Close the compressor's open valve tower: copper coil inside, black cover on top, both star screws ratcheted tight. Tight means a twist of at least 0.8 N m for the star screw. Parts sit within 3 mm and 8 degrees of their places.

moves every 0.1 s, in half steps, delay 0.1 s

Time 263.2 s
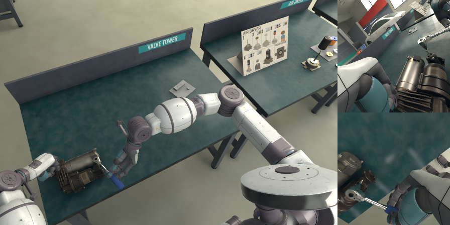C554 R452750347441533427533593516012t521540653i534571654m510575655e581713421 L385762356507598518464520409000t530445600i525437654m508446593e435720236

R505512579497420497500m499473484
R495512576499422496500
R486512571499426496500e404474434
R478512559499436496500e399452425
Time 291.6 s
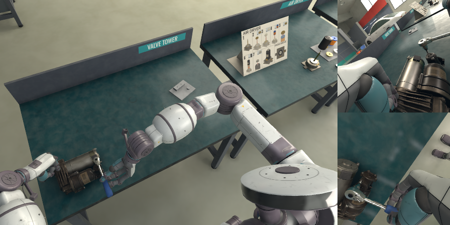C554 R443752340414532460535594500012t521541653i534571654m509576654e574702417 L385762355507598518464520409000t530446600i525437654m508446593e435720236

R442512486497562497500e430536449
R442512493497558497500e434530448
R473510502496526498500e471518477
R513510513496482498500e527516524
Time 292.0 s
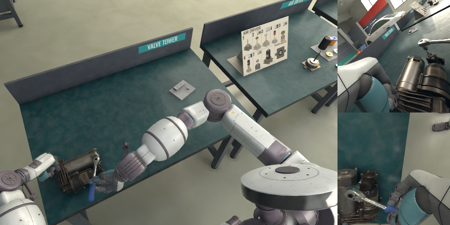C554 R432752337405532500532594485012t521541653i534571654m509576654e560703406 L385762356507598518464520409000t530445600i525437654m508446593e435720236

R543508521496452498500
R551508531496438498500 L497542505
R550510536495434497500 L497540503
R545510543495432497500e568532545 L497542503i499495501
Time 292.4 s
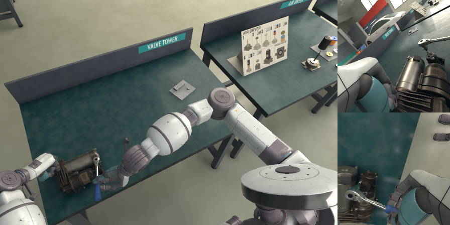C554 R439752338409533476535594494012t521541653i534571655m509576654e569707414 L385762356507598518464520409000t530445600i525437654m508446593e435719236

R541510550496432498500
R537510555497432497500
R531508563496430495500
R524508571496424495500
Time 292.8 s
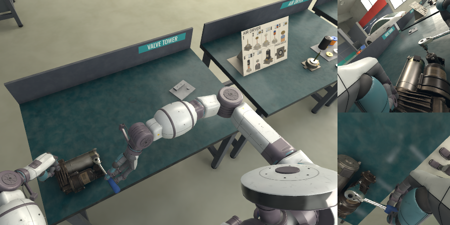C554 R450752345432533435534593512012t521541653i534571655m509576654e580714421 L385762356507598518464520409000t530445600i525437654m508446593e435720236

R517512577497420497500 L496542501
R505512579497420497500
R495512576497422497500
R486512571497426497500e407470437
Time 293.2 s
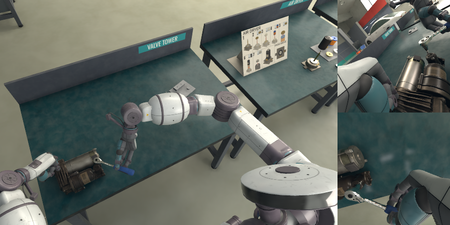C554 R457752358478534408523593528012t521541653i534571654m509576654e575719418 L385762356507598518464519409000t530445600i525438654m508446593e435720236

R478510559499436496500e401450426
R478508546499450496500e412448427
R485508525500472497500e446468453
hold
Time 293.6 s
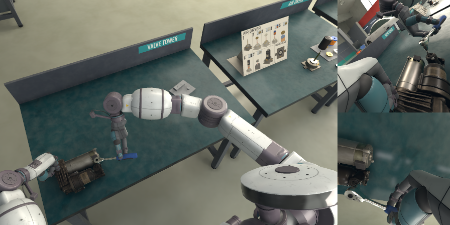C554 R457752370522532408509593534012t521541653i534571654m509576654e557711404 L385762356507598518464519409000t530445600i525437654m508446593e435720236

Li499495501
hold
R495508494502508496500
R501508479502526496500
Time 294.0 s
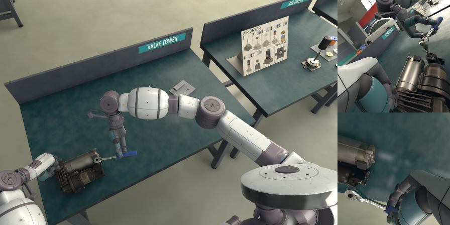C554 R457752371525532409507593535012t521541653i534571654m509576654e555710402 L385762356507598518464519409000t530445600i525437654m508446593e435720236

R506510464500546497500
R505512447500564497500
R499508436499574496500
R491508432497578497500e573492549
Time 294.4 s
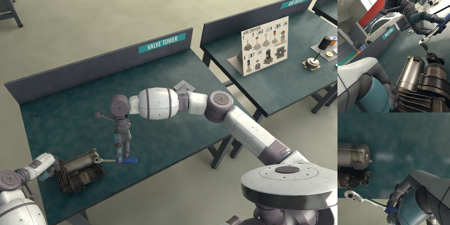C554 R458752363497533406517593533012t521541653i534571654m509576654e569712414 L385762356507598518464519409000t530445600i525438654m508446593e435720236

R480510431497580497500
R471510436497580497500
R464510444497574497500
R459508453496568495500
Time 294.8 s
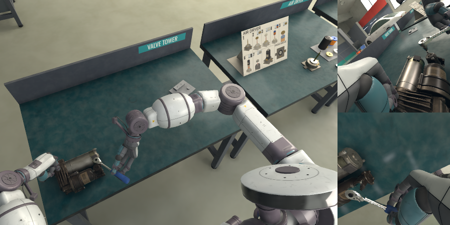C554 R453752349446533423531593518012t521541653i534571655m509576654e581707422 L385762355507598518464520409000t530445600i525437655m508446593e435720236

R454508460496564495500
R451510465497564497500e450412458
R447512471499562496500e439410444
R444510476498562494500e431418432
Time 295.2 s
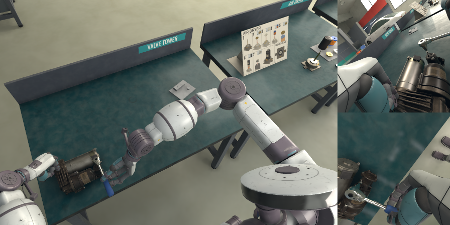C554 R444752340416532457535594501012t521541653i534571655m509576654e575692417 L385762355507598518464520409000t530445600i525437654m508446593e435720236

R445510483497560497500e431464438
R444512489497558497500t514547476i497486494e434518451 Le501510502
R458510496496542498500e452554472 L495544504
R494510505496504498500e501582520
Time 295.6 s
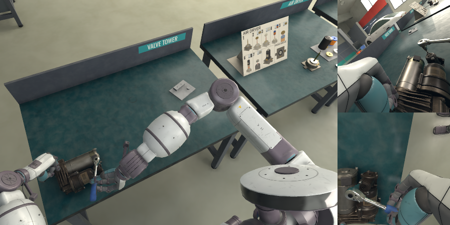C554 R433752337405532496532594487012t521541653i534571655m509576654e561683404 L385762355507598518464520409000t530445600i525437655m508446593e435720236

R530510514496466498500e546578556
R547510523496444498500 L497542505e502502499
R551508531496436498500 L497542503e500498500
R546508537495436497500 Li499495501
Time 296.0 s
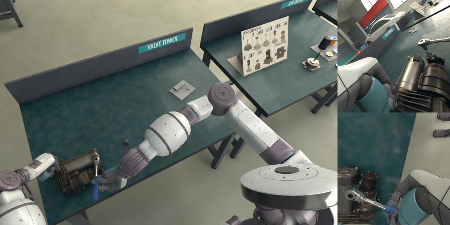C554 R437752338407533481535594492012t521541653i534571654m509576654e567696411 L385762356507598518464520409000t530445600i525438654m508446593e435720236

R541508541495436497500e564584546
R539512548496434498500e547590532
R534512555496432498500
R529508561497430497500
